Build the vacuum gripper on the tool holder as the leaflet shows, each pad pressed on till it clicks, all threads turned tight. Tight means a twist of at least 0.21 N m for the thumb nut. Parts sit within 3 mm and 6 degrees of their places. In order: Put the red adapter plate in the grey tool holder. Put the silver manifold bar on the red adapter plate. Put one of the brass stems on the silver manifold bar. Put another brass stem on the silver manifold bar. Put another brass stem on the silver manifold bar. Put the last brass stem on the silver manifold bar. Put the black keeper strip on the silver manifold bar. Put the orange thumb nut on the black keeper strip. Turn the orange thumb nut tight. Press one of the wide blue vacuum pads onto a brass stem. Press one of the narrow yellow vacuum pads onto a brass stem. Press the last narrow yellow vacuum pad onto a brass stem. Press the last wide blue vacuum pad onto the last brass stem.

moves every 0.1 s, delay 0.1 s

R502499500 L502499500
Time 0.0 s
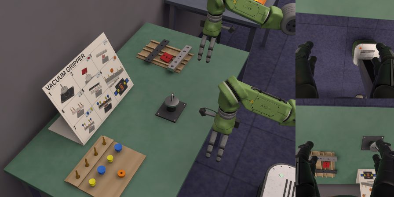C544 R565715546500600500457500410126t518426647i518574647m482574647r482426647e640672537 L563737439500600500543500590126t518574647i518426647m482426647r482574647e636701438

R502497501 L502497500
R502492501e499493501 L501491501e498493500
R503485500e499486501 L501484501e498486500
R503478500e499479500 L502478500e498480500
R503474500e498476501 L502475500e498477500
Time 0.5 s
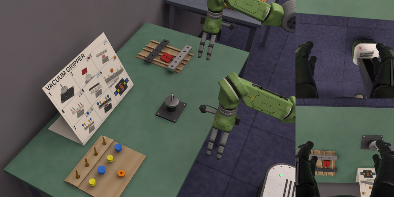C544 R565710546500600500457500410126t518426647i518574647m482574647r482426647e640668537 L563732439500600500543500590126t518574647i518426647m482426647r482574647e636697438

R502475501e498476501 L502475501e498477500
R502477501e498478501 L502476501e498478501
R502477500e499478501 L501477501e498478500
R502477500e499477500 L501477500e498478500
R502478500e499478501 L502478500e498479500
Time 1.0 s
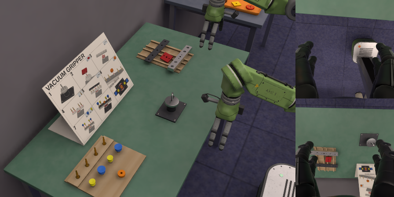C544 R565697546500600500457500410126t518426647i518574647m482574647r482426647e640655537 L563719439500600500543500590126t518574647i518426647m482426647r482574647e636684438

R503479501e499480501 L502479500e499480500
R503479501e499480501 L502478501e498480500
R503480500e499480501 L502479501e498481500
R502484500e499484500 L502484500e499484500
R502491500e499490500 L501491500e499490500
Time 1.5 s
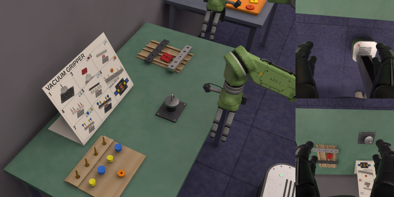C544 R565686546500600500457500410126t518426647i518574647m482574647r482426647e640644537 L563708439500600500543500590126t518574647i518426647m482426647r482574647e636673438

L501497501
hold
R502499501
hold
hold
R504501501500499500500 L503506500
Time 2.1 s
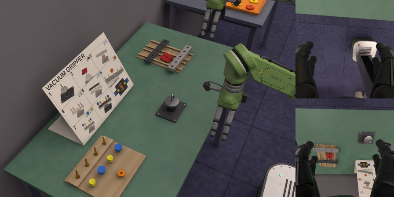C544 R565685546500600500457500410126t518426647i518574647m482574647r482426647e640641537 L563707439500600500543500590126t518574647i518426647m482426647r482574647e636670438

R506504502500497500500 L502516500
R508510503500494500500 L502525499
R511515505500491500500 L504529497
R514521506500487500500 L508526490
R517526507500484500500 L513519482
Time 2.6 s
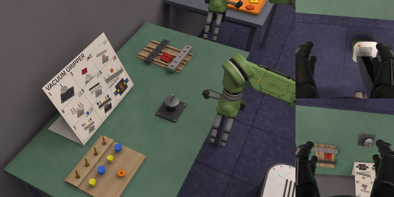C544 R568689547500600500465500406126t518426647i518574647m482574647r482426647e642646537 L564717439500600500543500590126t518574647i518426647m482426647r482574647e637678438

R518528508500483500500 L519511473
R519528508500483500500 L524506466
R519529508500483500500 L528504460
R518530508500483500500 L529504457
R517530508500482500500 L530505455
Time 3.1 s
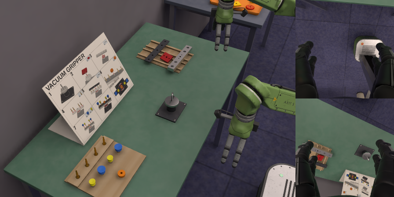C544 R576704551500600500496500400126t518426647i518574647m482574647r482426647e651659538 L573724422500600500543500590126t518574647i518426647m482426647r482574647e647684434

R517530508500482500500 L529505455
R517529508500483500500 L529505455
R518529508500483500500 L530505455
R518529508500483500500 L528504459
R518530508500483500500 L524503464499500500500
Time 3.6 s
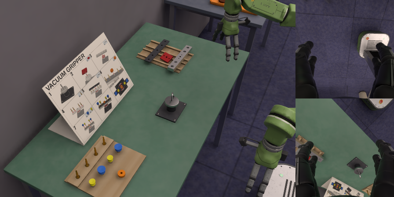C544 R585721555499600500529500404126t518426647i518574647m482574647r482426647e660671539 L589727398500600501543499590126t518574647i518426647m482426647r482574647e656687429

R518529508500483500500 L519502472
R517529508500482500500e515512501 L513501481
R517529509501483500500e508503501 L507500490e498508496
R518530508501483500500
R517529507500483500500 L502499500
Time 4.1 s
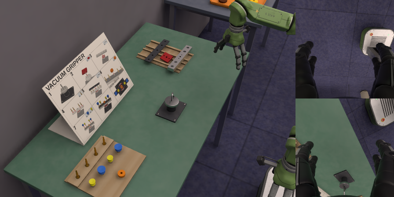C544 R594737560500600500559500419126t518426647i518574647m482574647r482426647e669678540 L597729384500600500543500590126t518574647i518426647m482426647r482574647e657690426

R516526508500484500500
R515522507500487500500
R512518505500490501500
R508513503500492501500
R506508502500495500500
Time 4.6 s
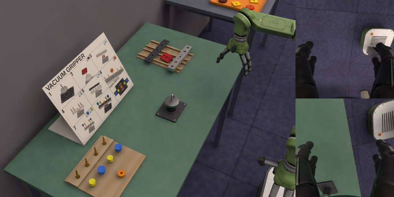C544 R602751563500600500579500438126t518426647i518574647m482574647r482426647e676684540 L597729384500600500543500590126t518574647i518426647m482426647r482574647e657691426

R504504502500497500500
R502501501500499500500
hold
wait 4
R502499501 L502499500
hold
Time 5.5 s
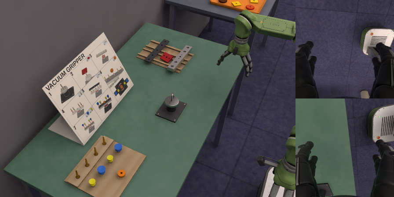C544 R603754564500600500582500443126t518426647i518574647m482574647r482426647e677686540 L597729384500600500543500590126t518574647i518426647m482426647r482574647e657691426

R502499500 L502499501
hold
hold
hold
B504500500
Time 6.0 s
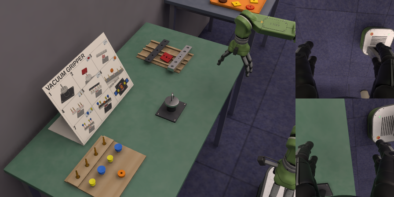C544 R603753564500600500582500443126t518426647i518574647m482574647r482426647e677686540 L598729384500600500543500590126t518574647i518426647m482426647r482574647e657691426

B511499500
B519498500
B527498500
R498502503 B533498500
B539497500
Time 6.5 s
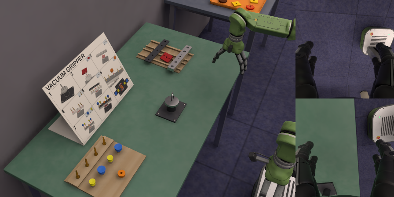C544 R596753568499600500582501443126t518426647i518574647m482574647r482426647e670686544 L590728388499600500543500590126t518574647i518426647m482426647r482574647e651691430

B544497501
B549497501
L501499500 B551496500
B554496500
B556496500
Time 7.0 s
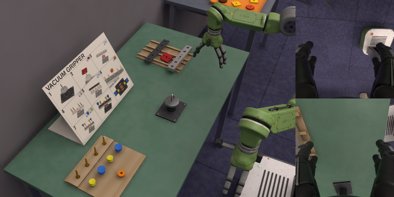C544 R572753581500600500582500443126t518426647i518574647m482574647r482426647e648686556 L567729401500600500543500590126t518574647i518426647m482426647r482574647e629691442

B557496500
B556496501
B554497501
B551497500
B548497500
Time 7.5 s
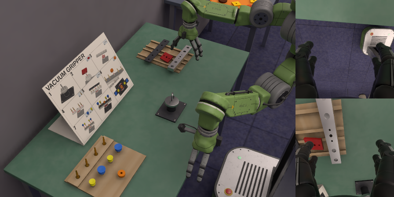C544 R545754596500600500582500443126t518426647i518574647m482574647r482426647e622686571 L540729416500600500543500590126t518574647i518426647m482426647r482574647e603691457

B543497500
B538497500
B532497500
B525498500
B518499500
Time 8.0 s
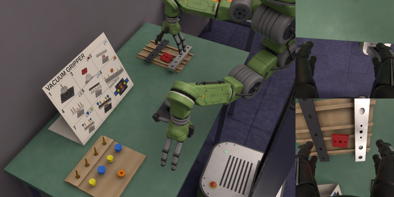C544 R527754606500600500582500443126t518426647i518574647m482574647r482426647e602686582 L522729426500600500543500590126t518574647i518426647m482426647r482574647e583691468

B511499500
hold
hold
hold
hold
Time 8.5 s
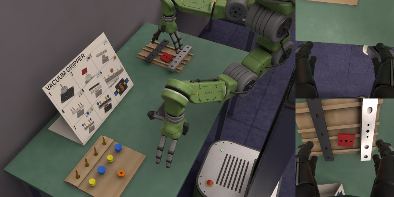C544 R524753608500600500582500443126t518426647i518574647m482574647r482426647e598686584 L519729428500600500543500590126t518574647i518426647m482426647r482574647e579691470

hold
hold
hold
hold
hold
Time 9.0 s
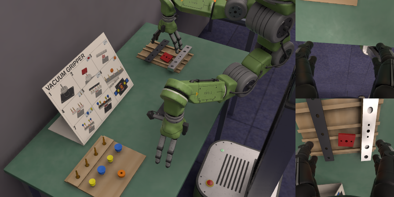C544 R524754608500600500582500443126t518426647i518574647m482574647r482426647e597686585 L519729428500600500543500590126t518574647i518426647m482426647r482574647e578691470

R502503499503501499500t500504500i500496500m500496500r500504500 L502499500
R501509499506503497500t500509500i500491500m500491500r500509500
R500514498510504495500t500512500i500489500m500489500r500511500
R500518496513505494500t500510500i500489500m500489500r500511500
R500524496513505494500t500507500i500489500m500489500r500511500
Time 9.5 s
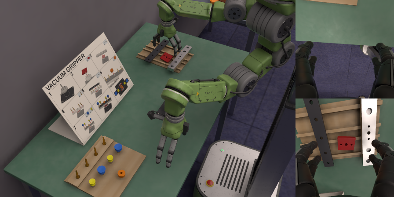C544 R524758608506599511579502439110t518437647i518563647m482563647r482437647e595686583 L519729428500600500543500590126t518574647i518426647m482426647r482574647e578691470

R500528497511505495500t500505500i500489500m500489500r500511500
R501526498507503497500t500505500i500489500m500489500r500511500
R503524499503501499500t500506500i500489500m500487501r500511500
R505524500t500507500i500489500m500484502r500511500
R504523500t500508500i500496500m500483504r500504500
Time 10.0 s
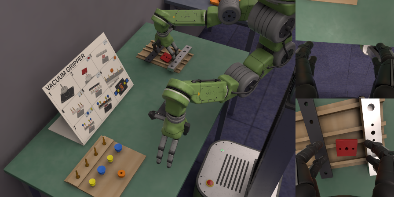C544 R523766607514597521577503436083t518447647i518546647m482555643r482454647e587688581 L520728428499600500543500590126t518574647i518426647m482426647r482574647e578691471

Rt500508500i500496500m500488504r500504500
Rt500508500i500497500r500503500
Rt500507500
Rt500500499
Rt500502500
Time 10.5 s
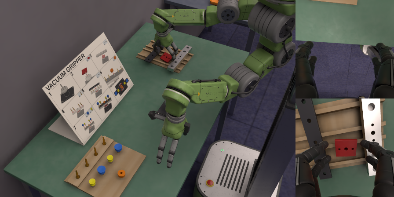C544 R523767607515597519577500436066t518458647i518541647m482555642r482459647e586687581 L520729428499600500543500590126t518574647i518426647m482426647r482574647e578691470

R504518500
R504509500
R503499500t500503499i500494499r500506499
R502491501507502503500t500510498i500483497m500478502r500516497
R501486502t500518496i500474494m500468498r500526494
R502488501t500497501i500506501m500496501r500494501
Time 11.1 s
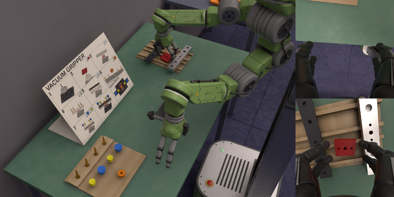C544 R524765606515596522576503435053t518464646i518534646m482544646r482466646e589688580 L519729428500600500543500590126t518574647i518426647m482426647r482574647e578691470

hold
hold
Rt500496500i500507500
R501500500
hold
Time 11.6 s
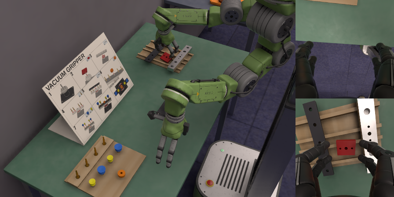C544 R524762607513596525576506435061t518461647i518539647m482539647r482461647e590688579 L519728428500600500543500590126t518574647i518426647m482426647r482574647e578691470

R501504500t500503500i500496500m500496500r500504500
R500510499t500509499i500487498m500487498r500513498
R500514498500500499500t500503499i500495499m500495499r500505499
R500516499t500498500i500502500m500502500r500497500
R500514500i500506501m500506501r500494501
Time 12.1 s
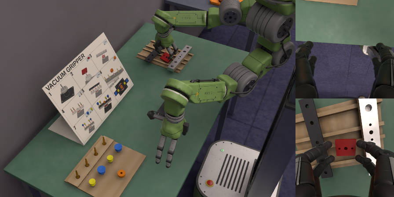C544 R524765606514596525576506435050t518466646i518532646m482532646r482468646e589689579 L519729428500600500543500590126t518574647i518426647m482426647r482574647e578691470

R501510501
R501506502
R501504503
R501503504m500502500
R501503503
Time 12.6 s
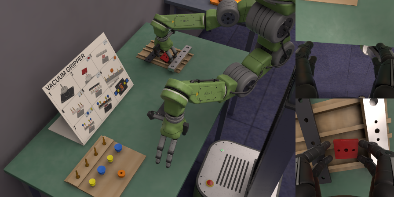C544 R523771607515596525576505435058t518463646i518537646m482536647r482463647e587690580 L519729428500600500543500590126t518574647i518426647m482426647r482574647e578691470

R501502502
R501501501
hold
Rr500499500
Rm500499500
R501501500t500505500i500495500m500495500r500505500
R501502500499498500500
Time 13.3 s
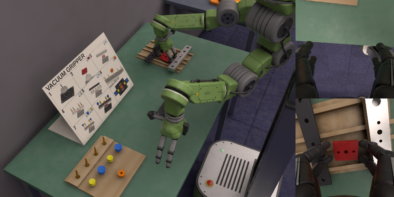C544 R523772607515596525576505435058t518463646i518537646m482538647r482463647e587690580 L519729428500600500543500590126t518574647i518426647m482426647r482574647e578691470

R502503500t500505500i500495500r500505500
R502502500500499500500t500500501i500500501m500495500r500505500
Ri500501500
Rt500505499i500494499m500494500r500506499
Rt500514496i500481495m500481496r500519495
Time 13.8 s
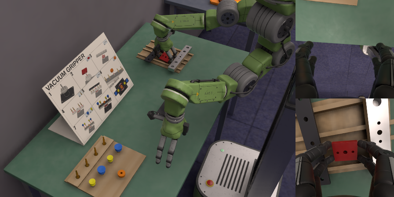C544 R523772607514596524577504437052t518466647i518534647m482536647r482468647e587690580 L519729428500600500543500590126t518574647i518426647m482426647r482574647e578691470

Rt500522493i500468490m500468491r500531489
R501498501t500523492i500465487m500464488r500533487
R501490501t500522493i500465488r500532488
R501484500
R501482500m500466489
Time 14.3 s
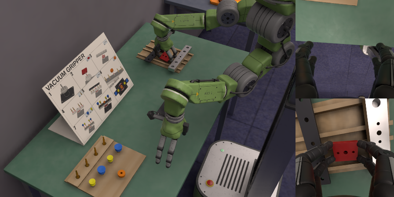C544 R523770607515596524577504437048t518469646i518533646m482535646r482471646e588690580 L519729428500600500543500590126t518574647i518426647m482426647r482574647e578691470

R501485500e499492500
Re498494500
hold
hold
hold
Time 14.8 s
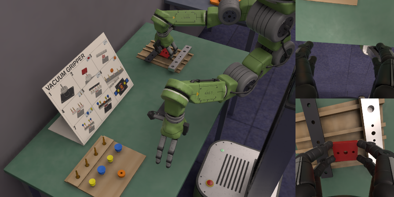C544 R523765607514596525577505437048t518469646i518533646m482535646r482471646e589688580 L519729428500600500543500590126t518574647i518426647m482426647r482574647e579691470

R502493498500499500500
R502487494500497500500
R502488486499492501500
R503491478498488501500
R503492472497485501500
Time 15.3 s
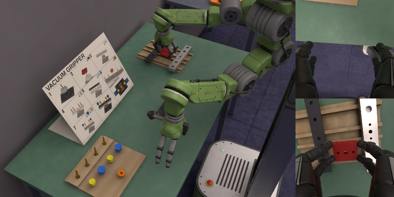C544 R523761604512596525581505441048t518469646i518533646m482535646r482471646e591687578 L519729428500600500543500590126t518574647i518426647m482426647r482574647e579691470

R502492469497483500500
R502492468497483500500
R502492467497482501500
R503492468497482501500
R503491468496483500500
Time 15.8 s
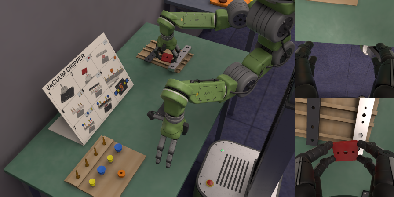C544 R523758589505597523594504466048t518469646i518533646m482535646r482471646e598687572 L519729428500600500543500590126t518574647i518426647m482426647r482574647e578691470

R503491468496483499500
R502492468497483499500
R502493468497483499500
R502491468496483500500
R503491468496482499500
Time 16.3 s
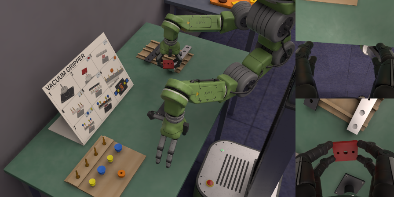C544 R524753569498598517600502502048t518469646i518533646m482535646r482471646e602686567 L519729428500600500543500590126t518574647i518426647m482426647r482574647e579691470

R503491469497482499500
R502492469497483499500
R502492468497483498500
R502491467497482498500
R502491468497482498500
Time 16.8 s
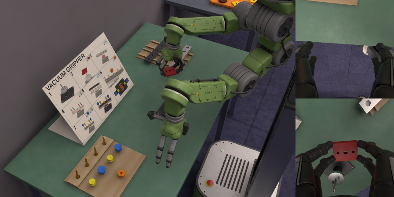C544 R524749551495599510594501535048t518469646i518533646m482535646r482471646e602684563 L519729428500600500543500590126t518574647i518426647m482426647r482574647e579691471

R502491469497483498500
R502491468497483498500
R502492467497483498500
R502492468497483498500
R502494469497483498500
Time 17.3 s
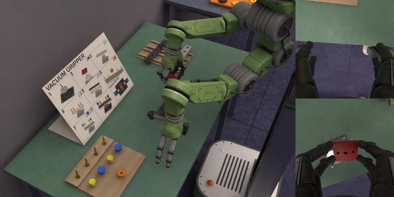C544 R524745532497600504577500564048t518469646i518533646m482535646r482471646e599681557 L519729428500600500543500590126t518574647i518426647m482426647r482574647e579691471

R502494470498483498500e490499487
R502496474499485498500e490500488
R501498480499489498500e492498490
R501505488498493499500
R502510495
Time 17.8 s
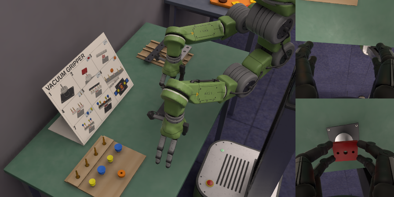C544 R524743517501600501556498583048t518469646i518533646m482535646r482471646e594679550 L519729428500600500543500590126t518574647i518426647m482426647r482574647e578691470

R502507499500499500500
hold
hold
hold
R503501502498499500500
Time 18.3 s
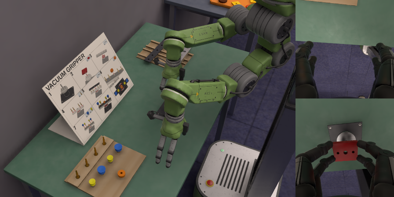C544 R525746515501600501553499585048t518469646i518533646m482535646r482471646e593680550 L519729428500600500543500590126t518574647i518426647m482426647r482574647e579691471

R505501503498499499500
R504500503499499499500
hold
hold
hold
R501501500500500499500
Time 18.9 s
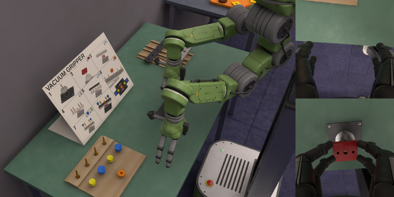C544 R526746516502600499552500585048t518469646i518533646m482535646r482471646e594680551 L519729428500600500543500590126t518574647i518426647m482426647r482574647e578691470

R501503500
R501506501
R501509501
R501511501t500521494m500465488
R501511501
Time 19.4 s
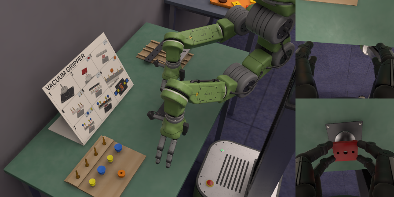C544 R525749516504600499552499585048t518469646i518533646m482535646r482471646e593681550 L519729428500600500543500590126t518574647i518426647m482426647r482574647e578691470

R501507501500500500500
R501503500
hold
hold
R502499500
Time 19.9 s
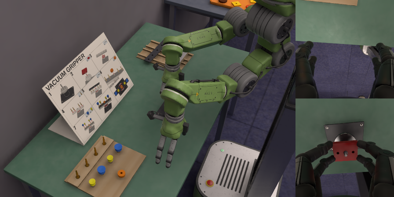C544 R525753516504600499552499585048t518469646i518532646m482534646r482471646e592683550 L519729428500600500543500590126t518574647i518426647m482426647r482574647e578691470

hold
R502499500
R502499501
R502500501
hold
R501501501
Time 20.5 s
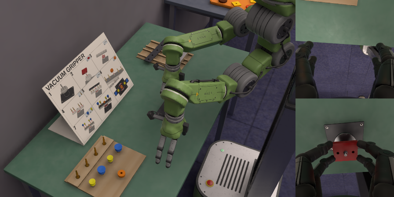C544 R525753516504600499552499585048t518469646i518532646m482534646r482471646e593683550 L519729428500600500543500590126t518574647i518426647m482426647r482574647e578691470

R501502500
hold
hold
hold
R502501501
R502502501500500501500
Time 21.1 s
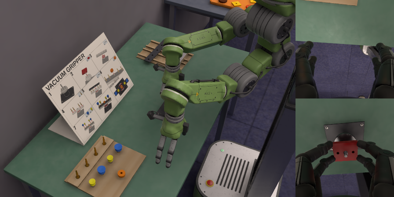C544 R525754516504600499552499585048t518469646i518532646m482534646r482471646e592683550 L519729428500600500543500590126t518574647i518426647m482426647r482574647e578691470

R502505501
R502508500
R501509500
R501509500
R502509501
